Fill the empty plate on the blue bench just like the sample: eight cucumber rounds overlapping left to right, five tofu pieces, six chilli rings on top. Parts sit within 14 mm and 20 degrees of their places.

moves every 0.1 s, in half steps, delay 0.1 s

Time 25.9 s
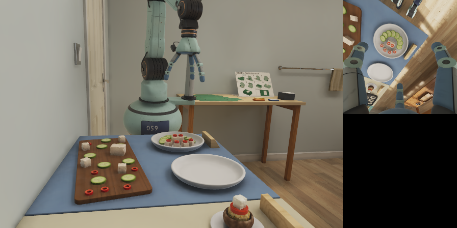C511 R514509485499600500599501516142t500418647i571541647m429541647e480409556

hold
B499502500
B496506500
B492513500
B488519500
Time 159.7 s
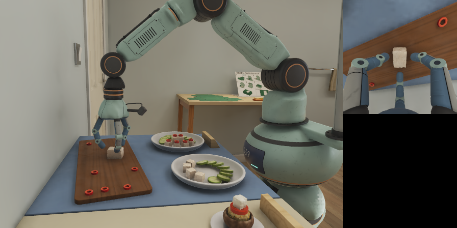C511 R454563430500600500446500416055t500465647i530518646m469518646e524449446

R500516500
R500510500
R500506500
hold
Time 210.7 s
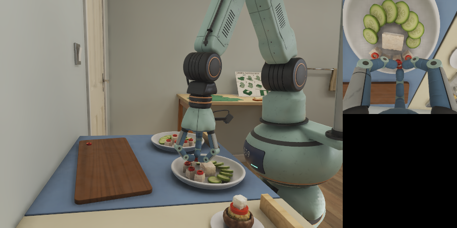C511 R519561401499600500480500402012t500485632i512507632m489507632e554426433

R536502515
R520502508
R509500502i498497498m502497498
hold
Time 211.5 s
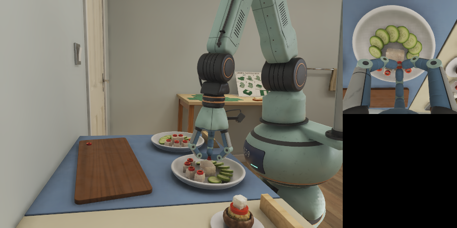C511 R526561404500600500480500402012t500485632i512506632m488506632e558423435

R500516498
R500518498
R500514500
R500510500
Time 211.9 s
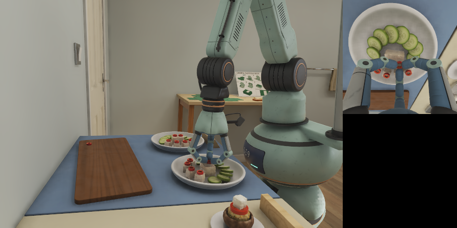C511 R526564404500600500480500402012t500485632i512506632m488506632e556424433

R500506500
Rt500503498m502498499
hold
hold
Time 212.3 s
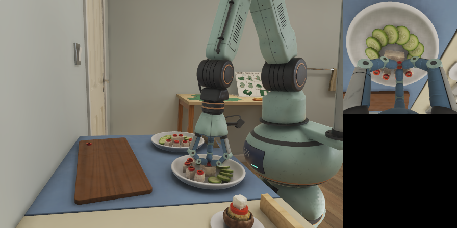C511 R526565404500600500480500402012t500485632i512506632m488506632e555425433

Rt500502498i499499499m501499499
Rt500500501i500499500m500500499
Rt500498500i502501500m498501500
Rt500495500i504502500m496502500
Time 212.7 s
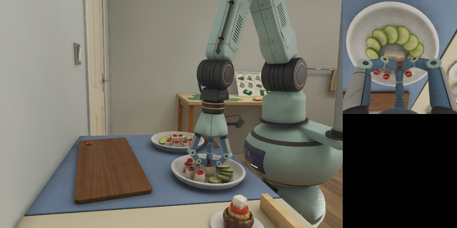C511 R526565404500600500480500402012t500485632i513506632m488506632e555425433

Rm496503500
Rt500497500i503503500m497503500
Ri501502501m498502501
hold
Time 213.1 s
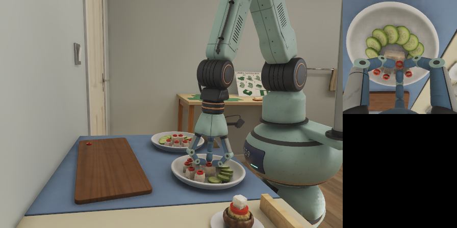C511 R526565404500600500480500402021t500481632i516509632m484509632e555425433

R498496502
R493490506
R476486513500498500500
R455488521500492500500
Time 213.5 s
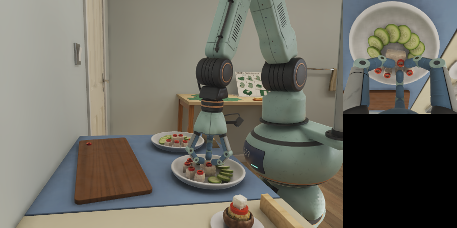C511 R525564405500600500480500402022t500481632i517509633m484509633e556424433

R435494533500488500500
R417498543500486500500
R406498548502484500500
R404498550502482502500
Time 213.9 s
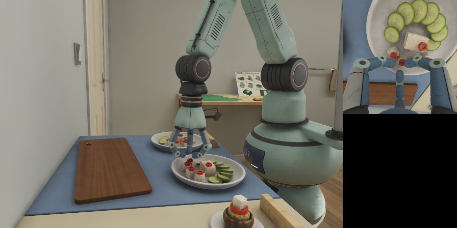C511 R510562412500600500489500401022t500481632i517509633m484509633e551426438

R404500550500482502500
R404500550500484502500
R408500549500484502500
R408498547500484502500
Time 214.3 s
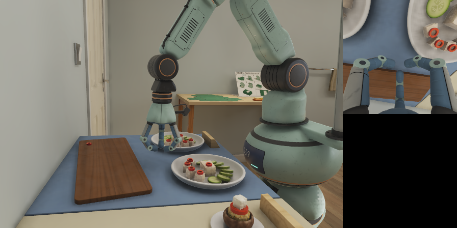C511 R490562423500600500502500400022t500481632i517509633m484509633e542431442

R404498548500484502500
R404500550502482500500
R406500550502482500500
R406500550500484502500
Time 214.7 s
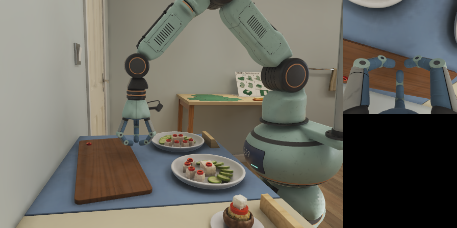C511 R467562436501600500516500401022t500481632i517509633m484509633e530441448

R404498550500484502500
R406498550500484502500
R406500548500484502500
R406500548500484502500
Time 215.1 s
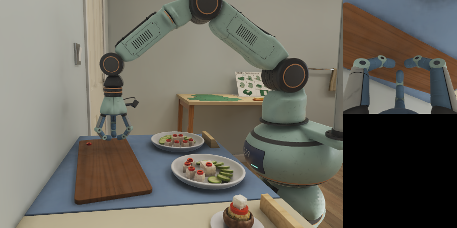C511 R449562445501600500527500404022t500481632i517509633m484509633e522449452

R411500547500482502500
R419502543500482502500
R435504533500484502500
R454506524500484502500
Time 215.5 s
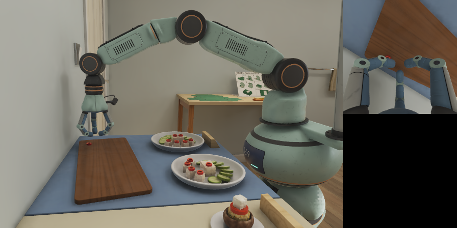C511 R431562455501600500539500408022t500481632i517509633m484509633e513466457

R472504514500486502500
R483506507500488502500
R492506502500492502500
hold
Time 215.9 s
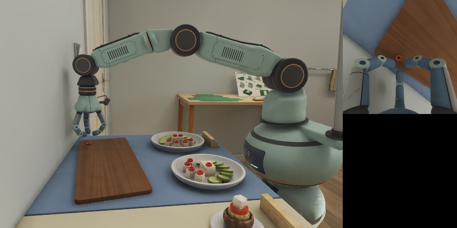C511 R425564458500600501548500412022t500481632i517509633m484509633e509477459

hold
R500500500
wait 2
R500514500t500498500i502502500m498502500
R500526500
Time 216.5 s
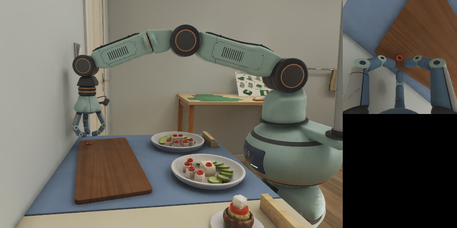C511 R425564458500600501548501413022t500481632i517509633m483509633e509477459

R500530500m498501500
R498528500
R500526500
R500520500
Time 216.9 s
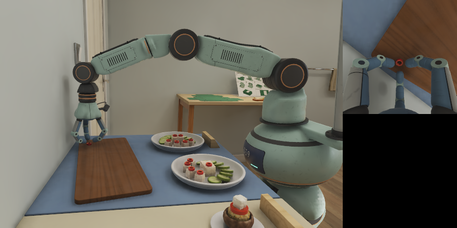C511 R425570458500600501548501413027t500479632i518511633m481511633e508480459

R500514500
R500510500
hold
hold
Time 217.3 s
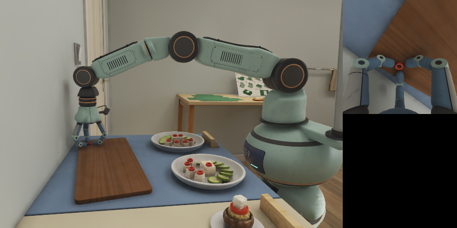C511 R425573458500600501548501413027t500479632i518511632m481510632e508482459

Rt500505500i496498500m504498500
hold
Rm504498500
Rt500504500i496498500m504498500
Ri497498501m504498501
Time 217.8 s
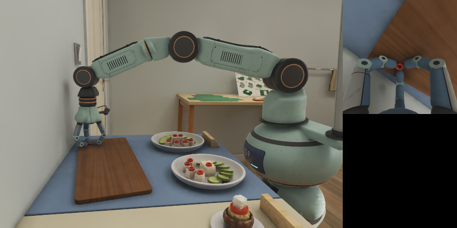C511 R425573458500600501548501413018t500483632i515509632m485509632e508482459

Rt500503501i497498501
Rt500499500i500499500m501500500
Rt500501499i497498498m503499498
Rt500502497i496497496m504498496
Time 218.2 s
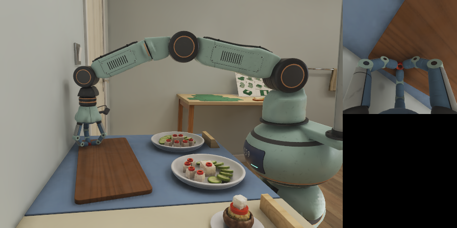C511 R425573458500600501548501413014t500485633i513508633m487507633e508482459

Ri496498497
R500498500t500503499i496498498m503498498
R500488500
R500474498t500503499m503498499
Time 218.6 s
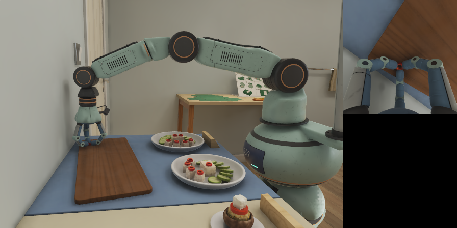C511 R425573458500600501548501413012t500485631i512507631m488507631e508482459

R504460497m503497498
R522454489
R549454478500504500500
R571464467500506500500
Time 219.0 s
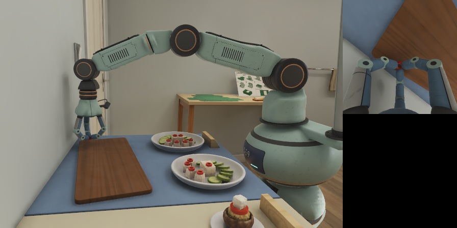C511 R427566457500600501548501413012t500486632i512507632m488507632e510474459

R586480460500508498500
R591494457500508498500
R595500456500510498500
R593502457500510498500
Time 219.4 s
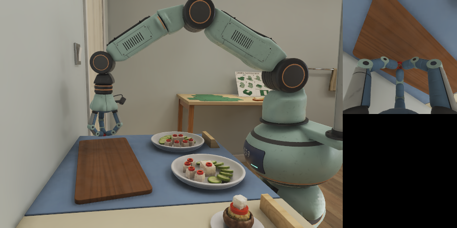C511 R444561449499600500544501410012t500486632i512507632m488507632e519453455

R593502457500508498500
R593500457500508498500
R593500457500510498500
R593502457500510498500
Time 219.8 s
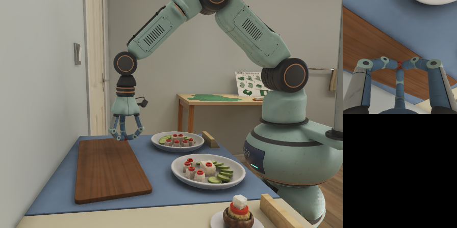C511 R464561439499600500537501407012t500486632i512507632m488507632e530440450

R593502457500508498500
R595500456500508498500
R593500457500508498500
R593502457500510498500
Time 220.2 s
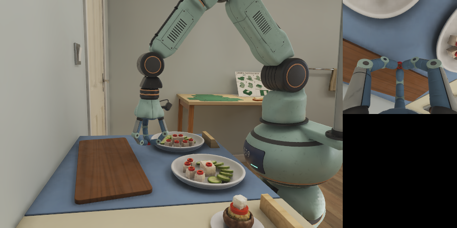C511 R484561429499600500531501405012t500486632i512507632m488507632e539432446

R593502457500510498500
R593500457500508500500
R591500457500508500500
R589500457500508498500
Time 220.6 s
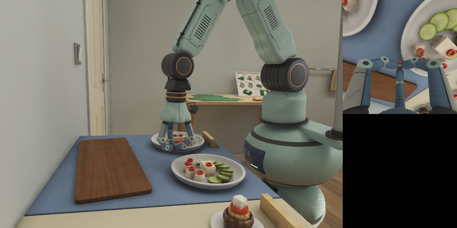C511 R504561420499600501524501403012t500486632i512507632m488507632e549426442

R580502461500508498500
R565502468500508498500
R547500478500508498500
R526500489t500503497i498497498m502496498
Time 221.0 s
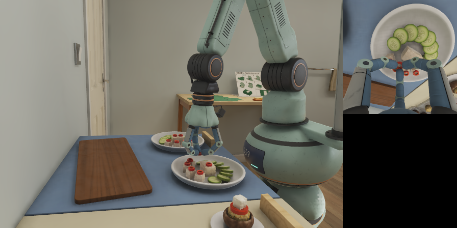C511 R522561411499600501518501402012t500486632i512507632m488507632e556422438

R513500493
hold
hold
hold
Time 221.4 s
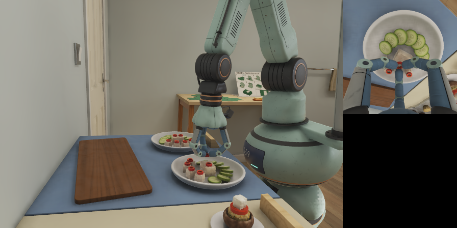C511 R526561409500600501516501401012t500486631i512507632m487505632e558422437

R502508500t500503499i497497498m504499499
R504516499
R504518497
R502514498
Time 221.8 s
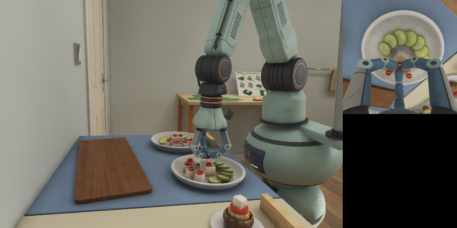C511 R526562409500600501517501401011t500486631i512506632m487505632e557423436

R500510500
R500506502
Ri496498498m504499497
hold
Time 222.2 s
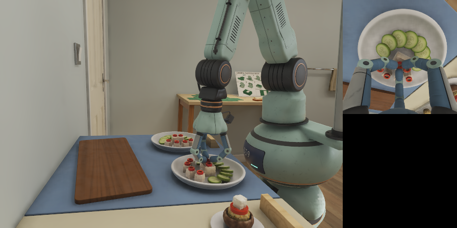C511 R526565409500600501516501401011t500486632i512506632m487505633e555424435

hold
Rt500501500i498499499m502499499
Rt500499500i500500499m500500501
Rt500498500i502501500m498501500
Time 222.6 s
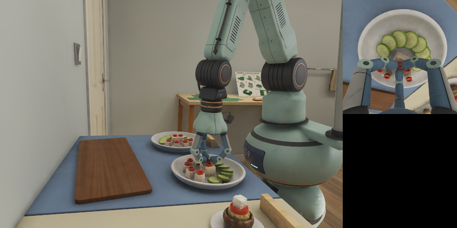C511 R526565409500600501516501401011t500486632i512506632m487506632e555424435

Rt500495500i504502500m496502500
Rm495503500
Ri503502500
Rm498502500
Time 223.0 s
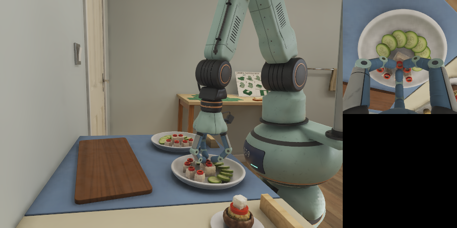C511 R526565409500600501517501401018t500482632i515508632m485507633e555424435

Rt500499501i501502501
R500494500
R500484500
R500466500
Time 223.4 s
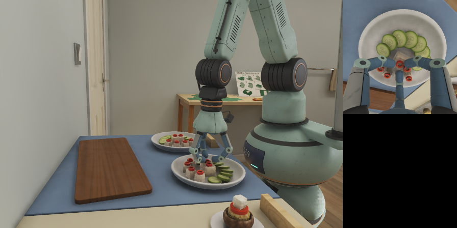C511 R526564409500600501517501401023t500481633i517510633m483509633e556424435

R500446500
R500432498
R502428498
R501426496
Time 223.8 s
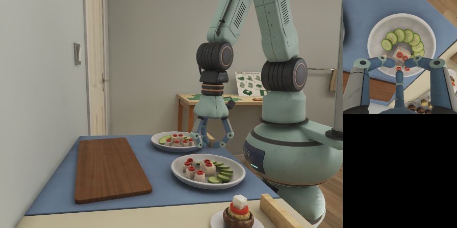C511 R526550409499600501517501401023t500481633i517510633m483509633e566417443

R498424492
R498424490
R500426492
R500434492
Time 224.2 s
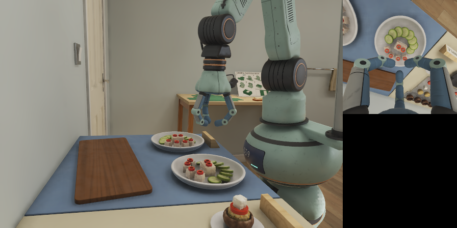C511 R526535407499600501516501401023t500481633i517510633m483509633e573413448

R499452494
R499472496
R497486496
hold
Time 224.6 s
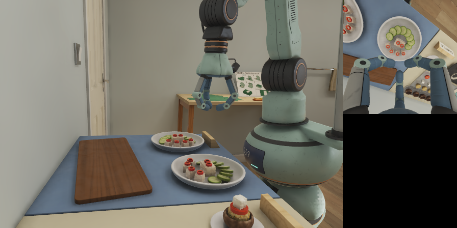C511 R526526406500600501516501401023t500481633i517510633m483509633e578411452

R500500500
hold
hold
hold
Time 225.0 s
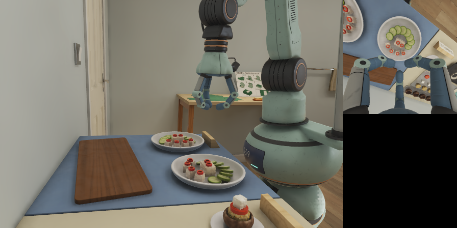C511 R526526406500600501516501401023t500481633i517510633m483509633e578411452

hold
hold
hold
hold
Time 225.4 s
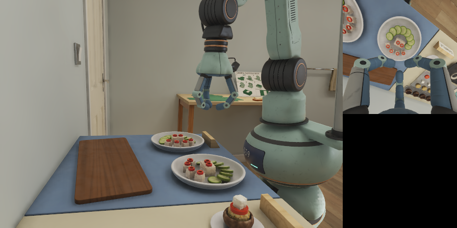C511 R526526406500600501516501401023t500481633i517510633m483509633e578411452

done
